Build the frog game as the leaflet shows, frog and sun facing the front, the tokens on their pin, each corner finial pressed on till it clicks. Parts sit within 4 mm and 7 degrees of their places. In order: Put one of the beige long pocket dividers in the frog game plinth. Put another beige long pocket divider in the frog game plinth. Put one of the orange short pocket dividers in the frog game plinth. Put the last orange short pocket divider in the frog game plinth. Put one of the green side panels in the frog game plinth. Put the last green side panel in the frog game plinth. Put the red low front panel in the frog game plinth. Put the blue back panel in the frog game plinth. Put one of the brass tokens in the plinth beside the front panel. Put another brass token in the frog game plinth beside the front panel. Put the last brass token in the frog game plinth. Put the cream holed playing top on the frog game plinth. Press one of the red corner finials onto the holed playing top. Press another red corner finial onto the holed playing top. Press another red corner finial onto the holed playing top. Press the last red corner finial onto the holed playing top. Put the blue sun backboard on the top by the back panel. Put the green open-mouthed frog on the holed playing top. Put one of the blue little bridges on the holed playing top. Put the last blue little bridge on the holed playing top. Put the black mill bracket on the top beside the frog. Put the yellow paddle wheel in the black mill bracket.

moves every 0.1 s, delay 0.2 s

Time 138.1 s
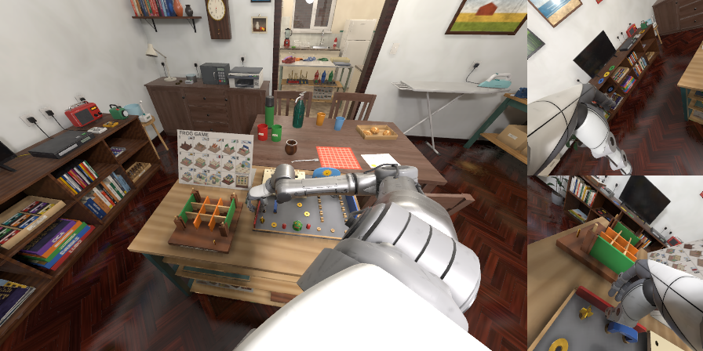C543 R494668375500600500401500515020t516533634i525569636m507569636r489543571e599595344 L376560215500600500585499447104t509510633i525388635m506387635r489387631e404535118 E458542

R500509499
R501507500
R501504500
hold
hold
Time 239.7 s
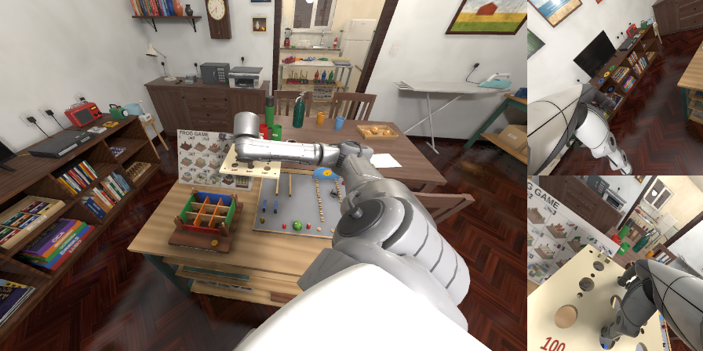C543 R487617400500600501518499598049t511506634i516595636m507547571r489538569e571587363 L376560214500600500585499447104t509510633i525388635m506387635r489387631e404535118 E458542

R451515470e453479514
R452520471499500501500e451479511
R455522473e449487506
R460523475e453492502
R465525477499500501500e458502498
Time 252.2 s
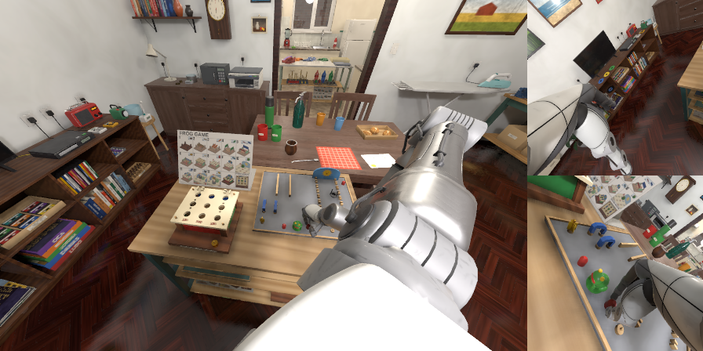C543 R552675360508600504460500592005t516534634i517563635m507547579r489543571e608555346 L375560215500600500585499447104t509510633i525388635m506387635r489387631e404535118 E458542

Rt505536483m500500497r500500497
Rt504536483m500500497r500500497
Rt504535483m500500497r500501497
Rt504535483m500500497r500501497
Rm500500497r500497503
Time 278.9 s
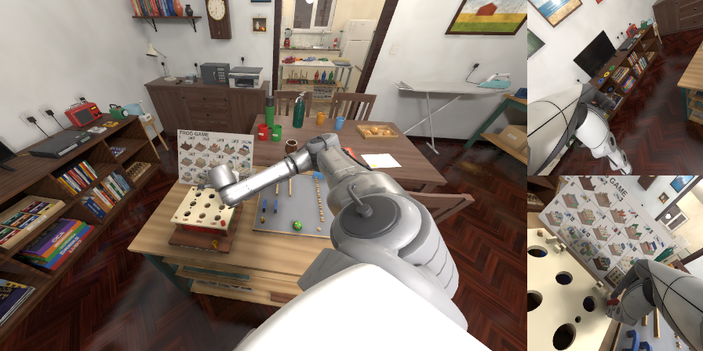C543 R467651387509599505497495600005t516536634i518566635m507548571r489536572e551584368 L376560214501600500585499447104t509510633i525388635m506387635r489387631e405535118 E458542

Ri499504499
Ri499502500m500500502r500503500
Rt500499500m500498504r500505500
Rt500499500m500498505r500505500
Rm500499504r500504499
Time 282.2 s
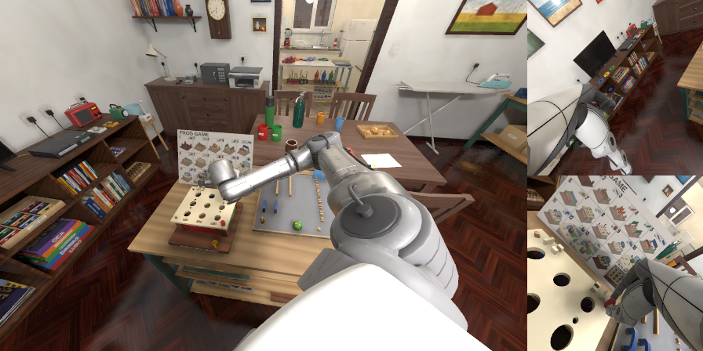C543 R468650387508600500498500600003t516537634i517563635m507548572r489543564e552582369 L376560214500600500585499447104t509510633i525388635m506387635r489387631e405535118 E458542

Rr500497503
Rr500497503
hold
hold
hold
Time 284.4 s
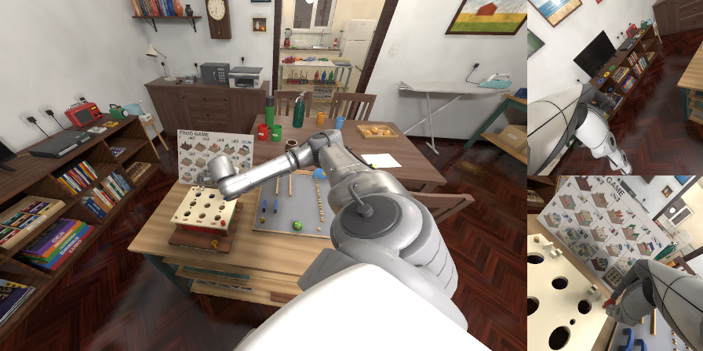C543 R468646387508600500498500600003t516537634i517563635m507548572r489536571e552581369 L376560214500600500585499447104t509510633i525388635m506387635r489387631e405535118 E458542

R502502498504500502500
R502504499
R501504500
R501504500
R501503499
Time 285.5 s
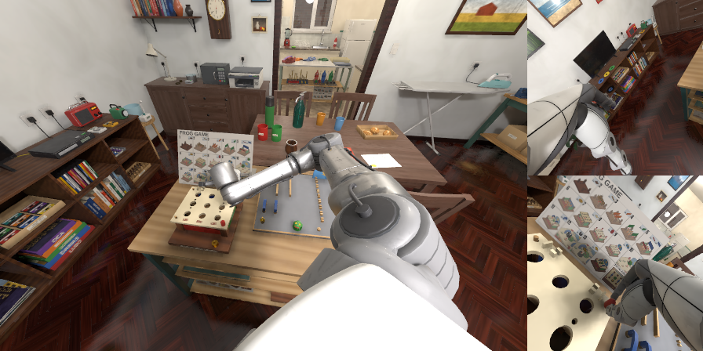C543 R468649387506600505498495600003t516537634i517563635m507548572r489536571e553583368 L376560214500600500585499447104t509510633i525388635m506387635r489387631e405535118 E458542

R501502499
R501503500
R501503500
R501504500
R501505499
R501506499
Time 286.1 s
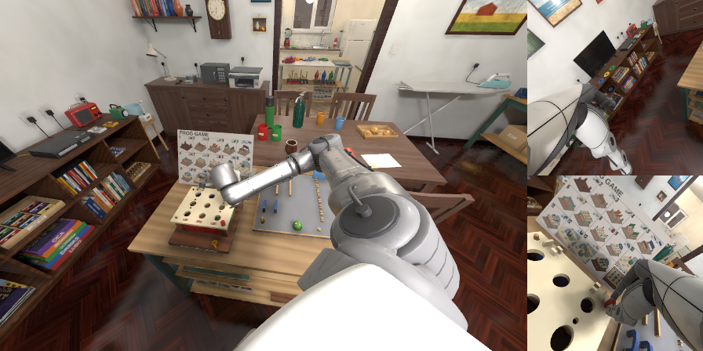C543 R468650387506600505498495600003t516537634i517563635m507548572r489536571e553584368 L376560214500600500585499447104t509510633i525388635m506387635r489387631e405535118 E458542

R501508500e499501500
R501511500
R501512500
hold
hold
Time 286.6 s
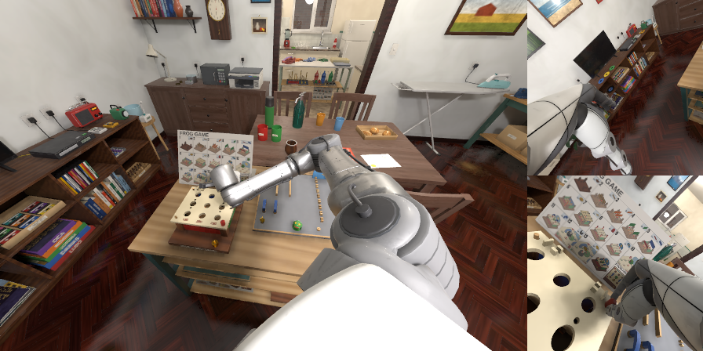C543 R467651388505600506498494600003t516537634i517563635m507548572r489536571e552584369 L376560215500600500585500447104t509510633i525388635m506387635r489387631e404535119 E458542

R502507499
R502503499
R501501499
R501499499
R501497499
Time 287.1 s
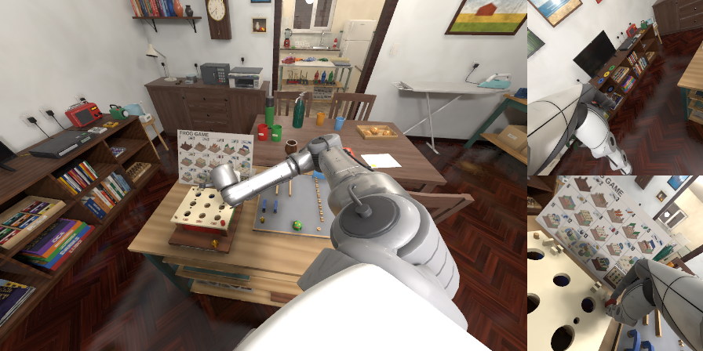C543 R467651387506600506498494600003t516536634i517563635m507548572r489536571e552584368 L375560215501600500585499447104t509510633i525388635m506387635r489387631e404535118 E458542

R501497499
R501497499
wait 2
Rt504519494i504481493r500499501
R501497499t500499500i500499500r500500501
Ri499500500r500500499
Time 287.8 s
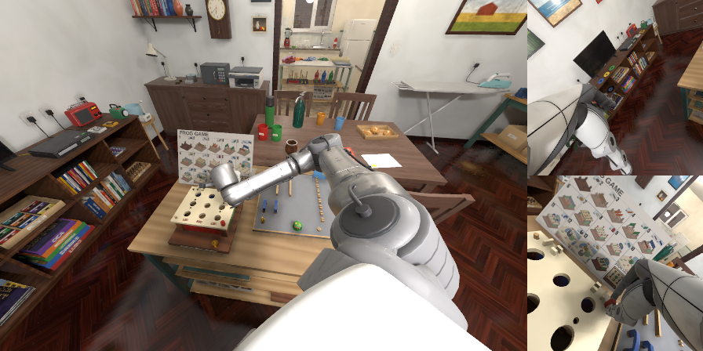C543 R468651387506600505498495600003t516536634i517563635m507548572r489536571e553584368 L376560214500600500585499447104t509510633i525388635m506387635r489387631e405535118 E458542

Ri499500499r500501499
Rt500500499i500500499
Ri500500499
Rt499495500i499504500m500500501
Rt499493500i499507500m500500502r500503501
Rt499495500r500505501
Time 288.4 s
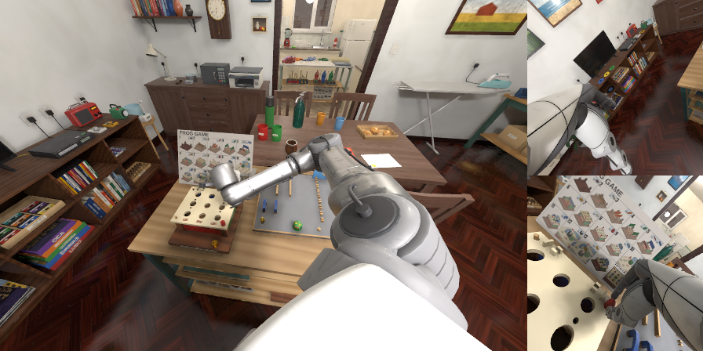C543 R468650387506600505498495600007t516534633i517566635m507548571r489537571e553584368 L376560214500600500585499447104t509510633i525388635m506387635r489387631e405535118 E458542

Rt500498500i500503500m500500502
Rt500500501m500500502r500503500
Rm499500502r500502500
Rm499500502
Rm500500502
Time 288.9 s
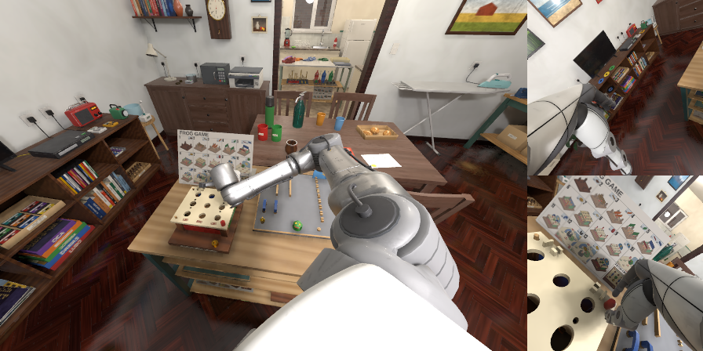C543 R468650387506600505498495600016t515528634i517573635m507547575r489542571e553584368 L376560214500600500585499447104t509510633i525388635m506387635r489387631e405535118 E458542

Rm500500502
R504495501t500502500i499498500m500500504
R510489504t500507498i500496499r500500499
R521485508500501501500t500501500i500500501r500501500
R534485512499503500500t500502500i500498500e529479500
R546488515499505500500t500508498i501491498m500500498r500500498e536476497
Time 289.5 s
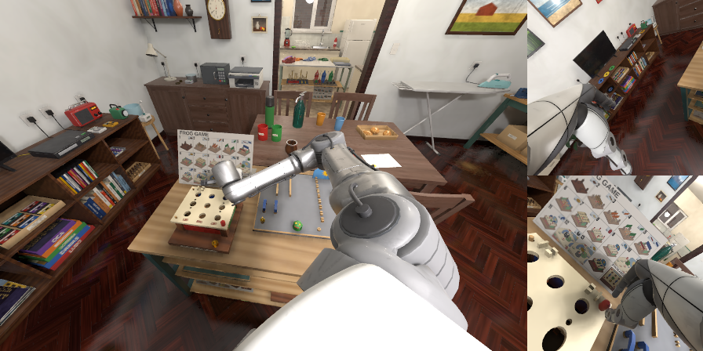C543 R471647388505600506498494600011t516532634i516571635m507547579r489543571e555582368 L376560214501600500585499447104t509510633i525388635m506387635r489387631e405535118 E458542

R553492515499507500500t500499500i500499500m500500501r500499500e541477493
R558495513499508500500m500500501
R560496510500508499500r500500501
R560498506499508499500
R559500502499509500500
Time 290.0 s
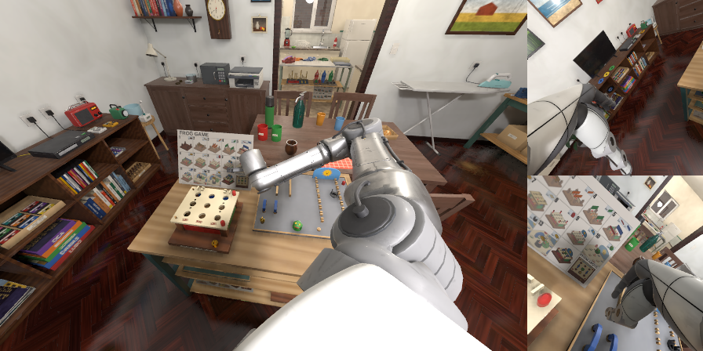C543 R497643396506600504510496599011t515532634i517570635m507547580r489543571e575570365 L376560214501600500585499447104t509510633i525388635m506387635r489387631e405535118 E458542

R560502498499510499500
R560503494499510499500
R559503491499510499500
R558504488499510499500
R557506484499509500500
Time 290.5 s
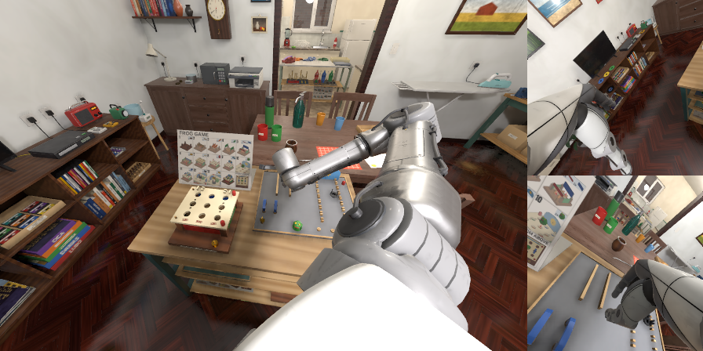C543 R530644396507600501527497596012t515530634i517571636m507547580r489543571e596556356 L376560214501600500585499447104t509510633i525388635m506387635r489387631e404535118 E458542

R556507481499509500500
R556508478499509499500
R554509475499508499500
R552510473499508500500
R551511472499508500500
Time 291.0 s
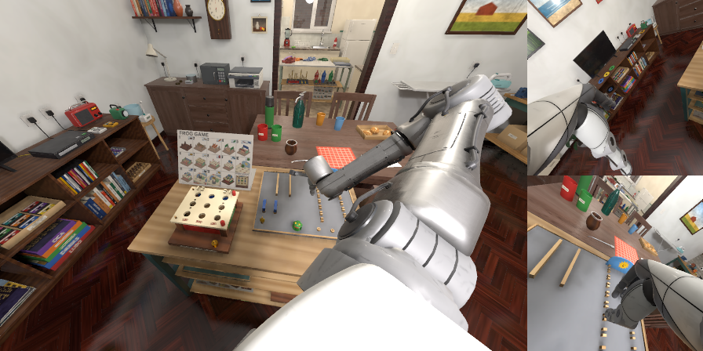C543 R560648387507600498543498590012t515530634i517571636m507547580r489543571e607540345 L376560215500600500585499447104t509510633i525388635m506387635r489387631e404535118 E458542

R550513470499507500500
R548516469499506500500
R544517470499505500500
R538519472499505500500
R529520477499504500500
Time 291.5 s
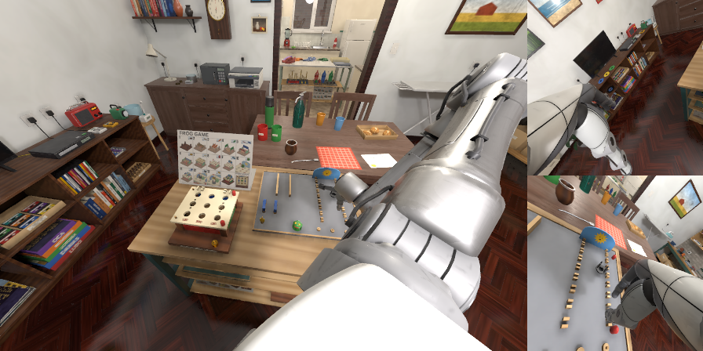C543 R587656371507600496554500584012t515530634i517571636m507547580r489543571e610529338 L375560215500600500585499447104t509510633i525388635m506387635r489387631e404535118 E458542

R522520483
R514517489500502499500
R506513494
R502508497500500500500
hold
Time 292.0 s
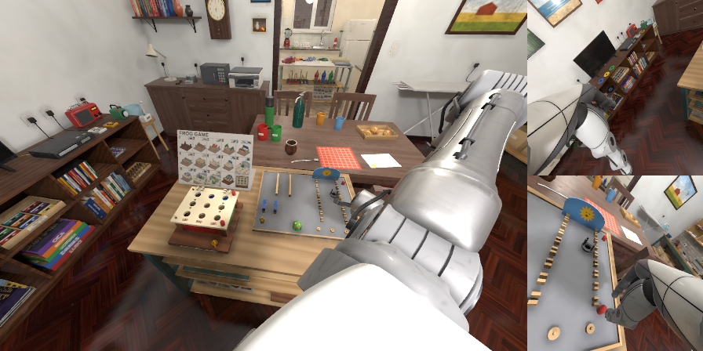C543 R600666362507600495559500581012t515530634i517571636m507547580r489543571e612534338 L375560215500600500585499447104t509510633i525388635m506387635r489387631e404535118 E458542

hold
hold
R501506499
R501512499
R501514499
R500512500
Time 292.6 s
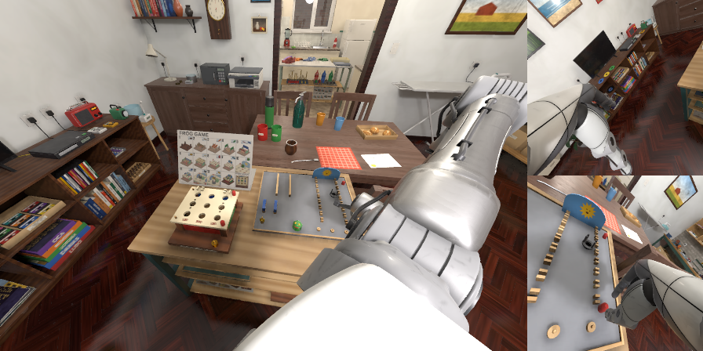C543 R600668362507600495559500581012t515530634i517571636m507547580r489543571e613538339 L375560215500600500585499447104t509510633i525388635m506387635r489387631e404535118 E458542

R500509500e498510504
R500505499
hold
hold
hold
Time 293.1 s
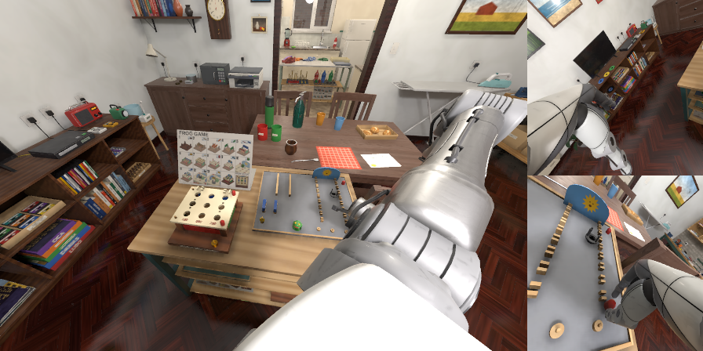C543 R600674362507600495559500581012t515530634i517571636m507547580r489543571e613543340 L375559215500600500585499447104t509510633i525388635m506387635r489387631e404535118 E458542

Rt500502500i499498500
Rt501505500i500495500
Ri501494500
Rt501504500i501494500
Rt500501500
Rt501513496i502486495m500500499r500500499
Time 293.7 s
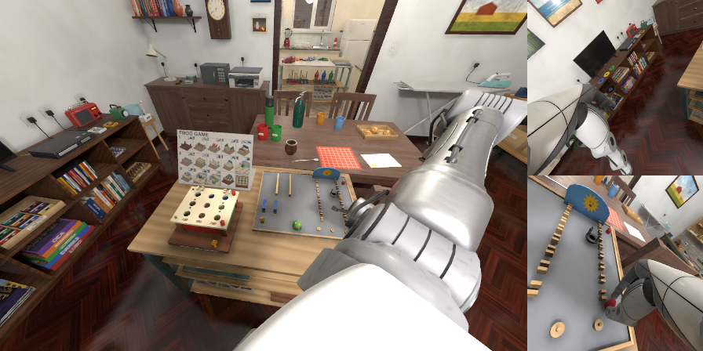C543 R600674362507600495559500581006t516534634i517566636m507547580r489543571e613543340 L375560215500600500585499447104t509510633i525388635m506387635r489387631e404535118 E458542

Rt503527489i505473487m500500496r500500497
Rt505538482i507464480
Rt504537482i507466481m500500497r500500497
Rt504537482i507466481m500500497r500500497
Rt504537482m500500497r500500497
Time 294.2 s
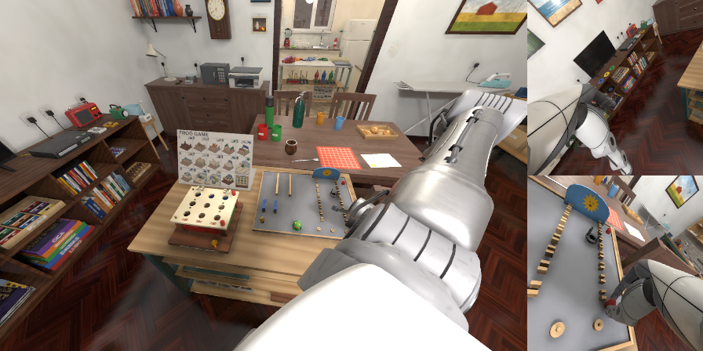C543 R600674362507600495559500581003t516536634i517563635m507547577r489543568e613543340 L375560215500600500585499447104t509510633i525388635m506387635r489387631e404535118 E458542

Rt504536482i507465481m500500497r500500497
Rt504536482m500500497r500501497
Rm500500497r499496502
Rr499497503
Rr500497503
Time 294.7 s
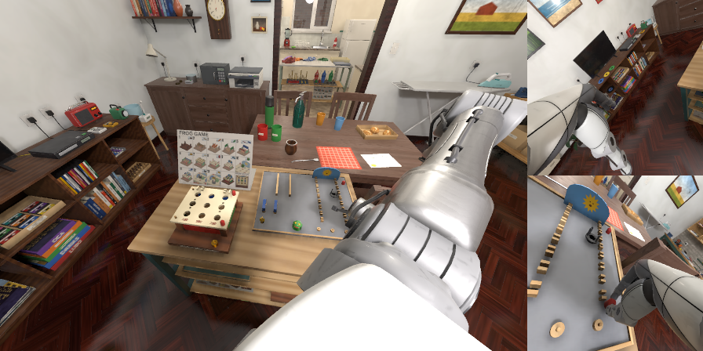C543 R600674362507600495559500581003t516536634i517563635m507548573r489544564e613543340 L375560215500600500585499447104t509510633i525388635m506387635r489387631e404535118 E458542

Rr500497503
Rr501497503
Rr500497503
hold
hold
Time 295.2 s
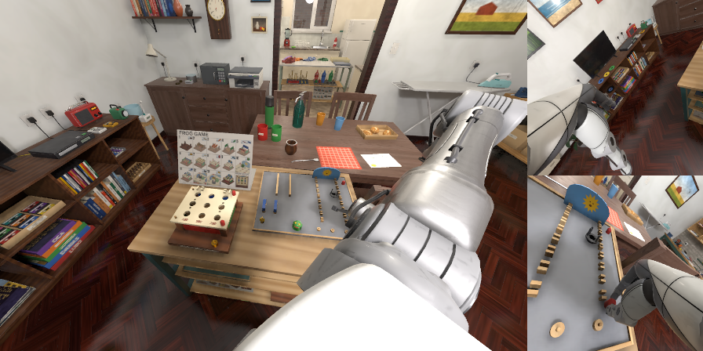C543 R600674362507600495559500581003t516536633i517563635m507548571r489537570e613543340 L375560215500600500585499447104t509510633i525388635m506387635r489387631e404535118 E458542

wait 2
R501496500
R501492500
R500487499
R500483499
R500485499
